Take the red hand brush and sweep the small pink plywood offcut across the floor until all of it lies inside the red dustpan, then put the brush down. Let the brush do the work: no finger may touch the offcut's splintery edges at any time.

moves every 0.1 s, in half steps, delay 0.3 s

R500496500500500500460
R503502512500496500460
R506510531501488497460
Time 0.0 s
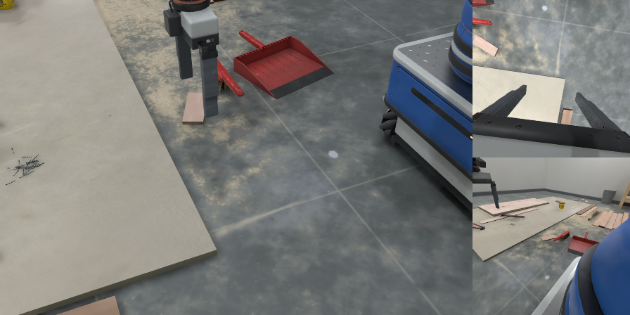C539 R477630459501600500539500408128

R507520557503480496500
R508528578504472494500
R510532592506466493477
R513536598508464494500
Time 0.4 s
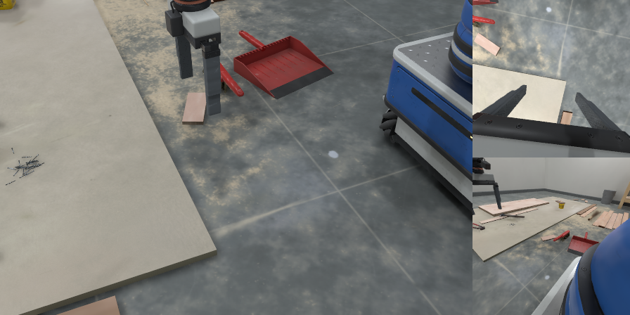C539 R478632463502600501544500410120

R512538601508464494500
R510538601508462494500
R510538601508462494500
R510536601509464496500
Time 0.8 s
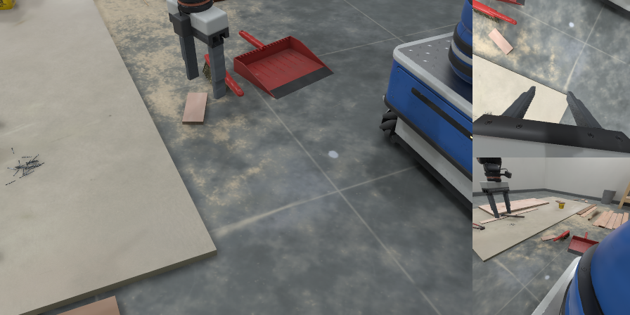C539 R480640483507600505565500424082

R510536601509464496500
R510538601512462497500
R508536602512462497500
R508536602510464498500
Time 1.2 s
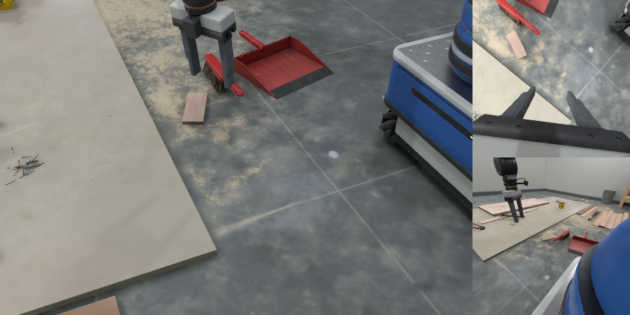C539 R482649505509599512583499445082

R508536602511464499500
R507536600511462499500
R506536601513462499500
R506536601513464500500
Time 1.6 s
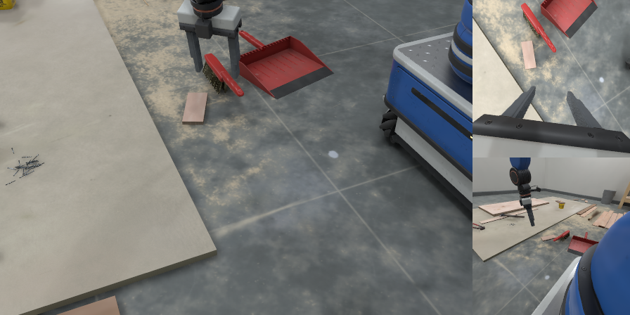C539 R484658527507598520595499470082

R506536601512464501500
R505534599510462502500
R505538595510464502500
R502540590511466504500
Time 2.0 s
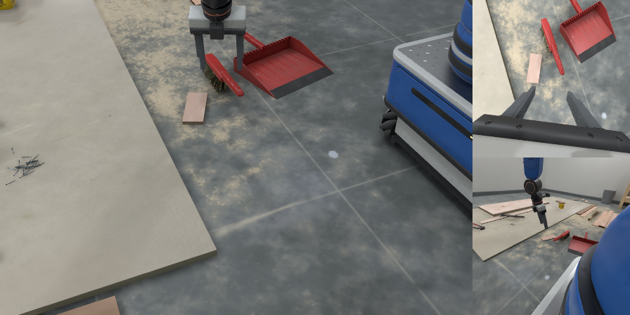C539 R485667549501596528600500497082

R498544580511468504500
R494548571511468504500
R492546554508474503500
R494538534505482502500
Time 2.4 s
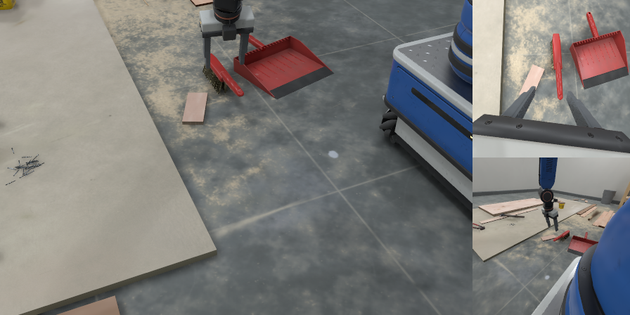C539 R486676569492594533597500524082

R494520516504490503500
R496506506
hold
hold
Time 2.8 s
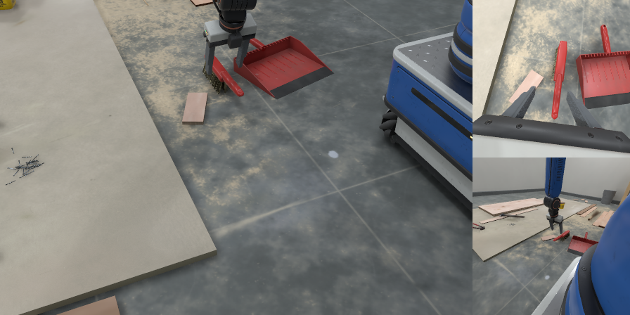C539 R485686579485593535592499540082

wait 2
R499494498
R499492498
R501492497
hold
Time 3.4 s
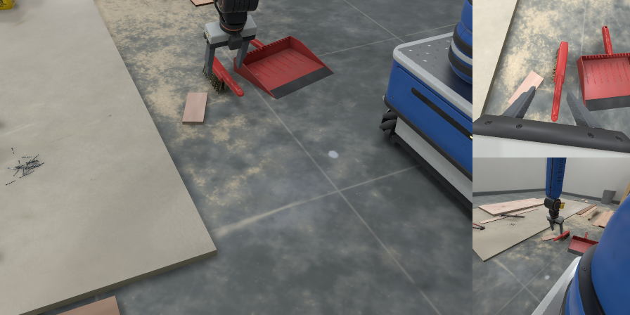C539 R484687579484592535591500541082

R500494500
hold
R500496500500500500480
R511506504500502500500
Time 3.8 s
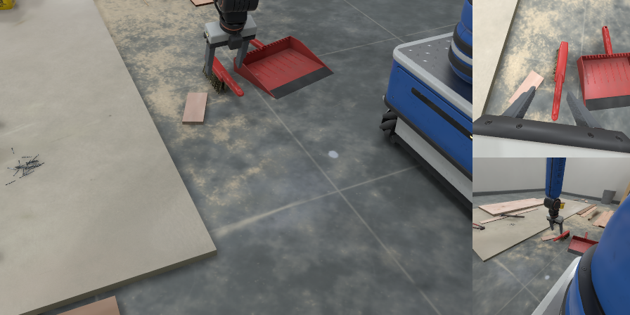C539 R484686579484592535591500541082

R525520510
R528536518500502500500
R521550521500504500500
R508554523
R498554523
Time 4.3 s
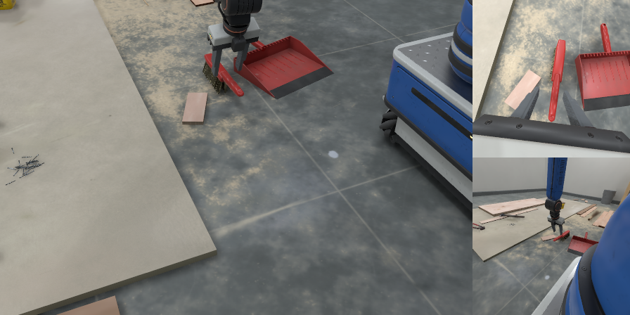C539 R487689581485592535592500540062

R494544520
R494534516
R497516508
hold
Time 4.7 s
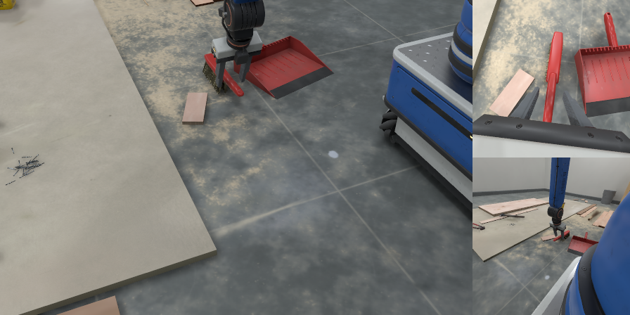C539 R488702585486592536592500538062

R498496501
R500496500
hold
hold
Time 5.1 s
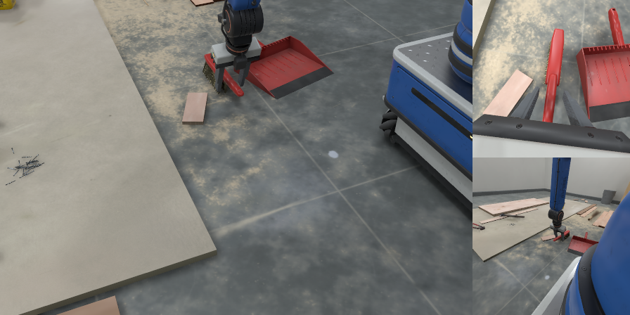C539 R488706587485592536592500538062

R500496500501500502460
R500496500501500502460
R500496500500500500460
R500494500
R500494500500500500460
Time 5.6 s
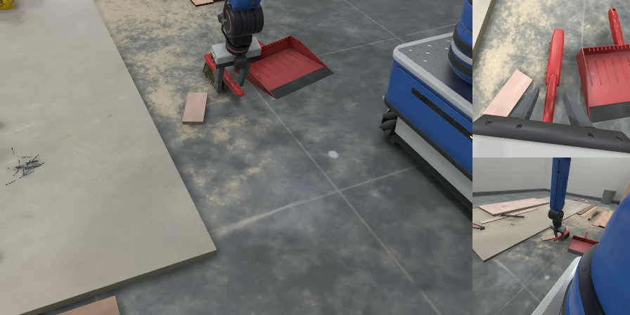C539 R488706587485592536592500538062

R500496500500500500490
R500496500500500500490
R500496500500500500490
hold
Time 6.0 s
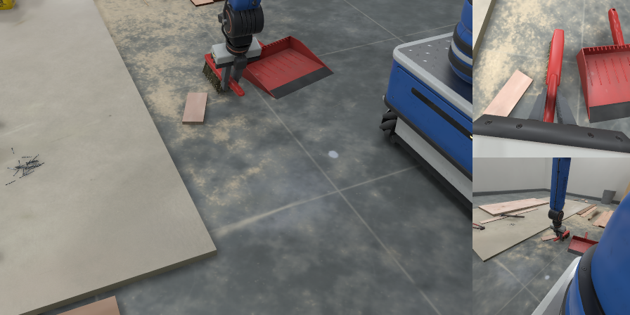C539 R488706587485592536592500538022

hold
R500486500
R500464500
R498438501
R496416495503500501500
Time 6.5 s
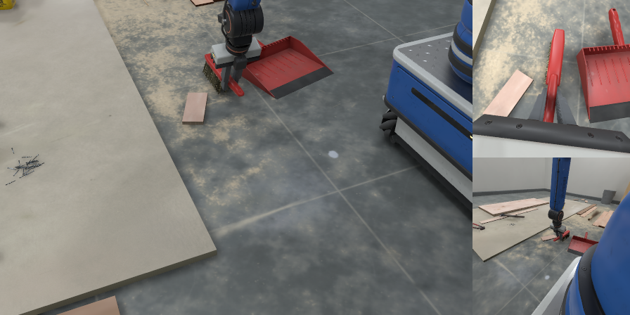C539 R488706587485592536592500538022

R486410484503504501500
R465420468503510501500
R448442449500514500500
R431466437500518500500
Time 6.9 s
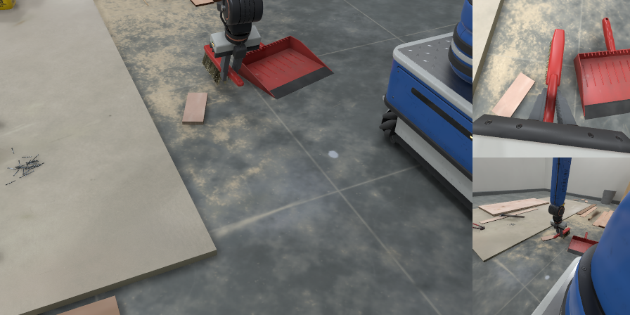C539 R487695586485592535592500538022

R420484429501520502500
R419494426503522501500
R419494426503522501500
R420494425501520502500
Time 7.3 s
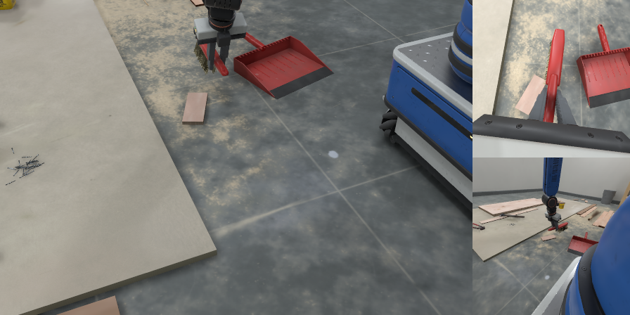C539 R477683577489592537596500528022

R421496426502520504500
R422504428501520502500
R429520434501518502500
R446548450501514502500
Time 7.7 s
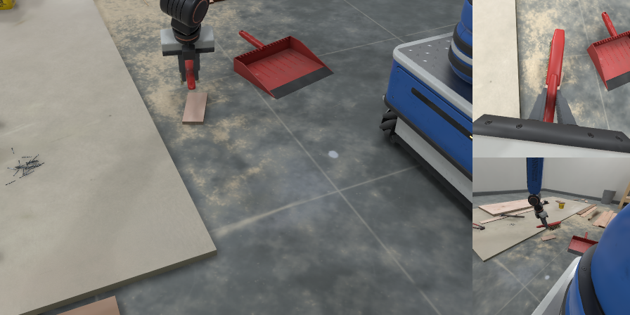C539 R462683563495592539599499514022

R469566471501508502500
R486558489
R495536498
R500514500501500502500
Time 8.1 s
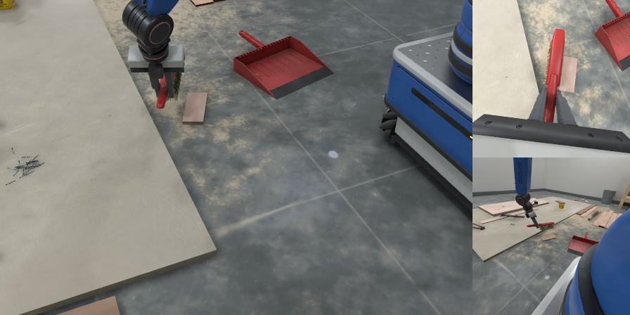C539 R446689547501592540600500498022

hold
hold
hold
hold
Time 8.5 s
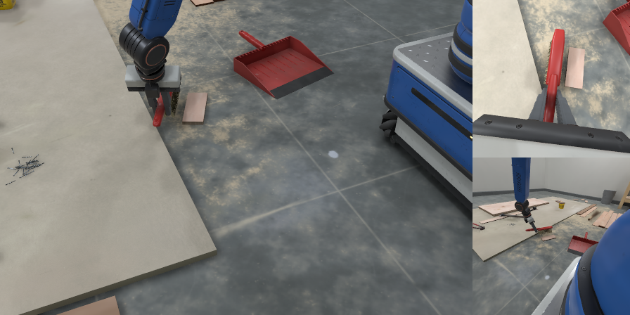C539 R444699545501592539600500497022

R501494502502502499500
R500492504
R500492504
hold
R501494502
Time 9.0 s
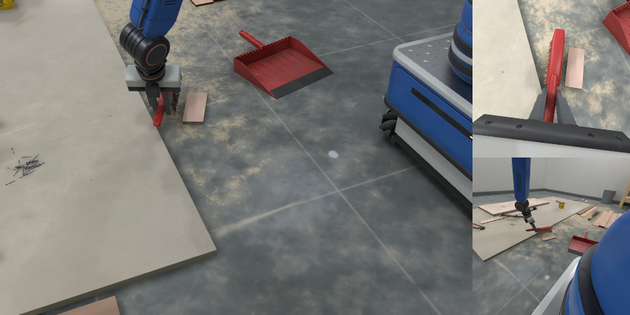C539 R444699546501592539600500496022

hold
hold
R513512499
R526528499
R539528499
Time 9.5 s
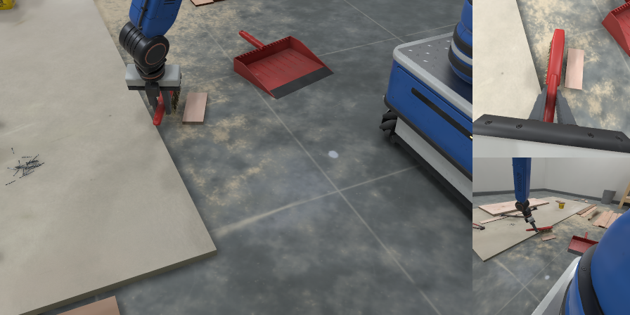C539 R444699546501592539600500496022

R547512500500506500500
R554502506500526500500
R562496509502548499500
R584496496502560499500
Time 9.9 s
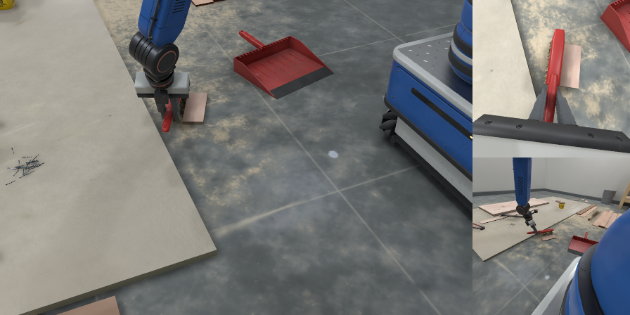C539 R450705546501592539600500496022

R603494480500566500500
R615494462500562500500
R615494444499556498500
R612496428499554498500
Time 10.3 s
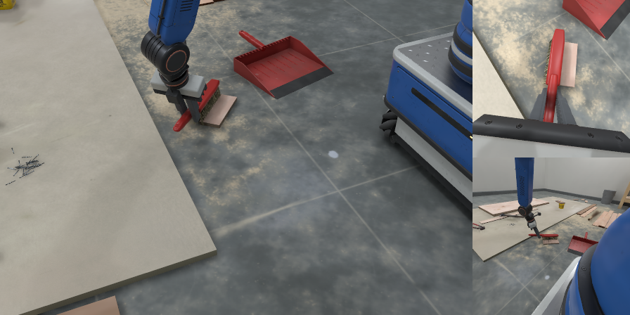C539 R466705546515592536592501461022

R605496422499556498500
R586496424499554498500
R567496431499552498500
R546496447499542498500
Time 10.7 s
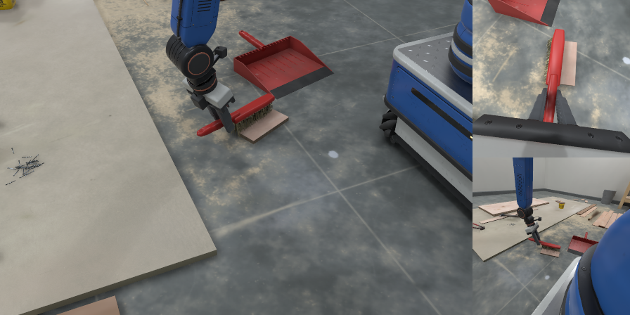C539 R490705534528592527567501426022

R529496467497530499500
R512494483
R502494495498504501500
hold
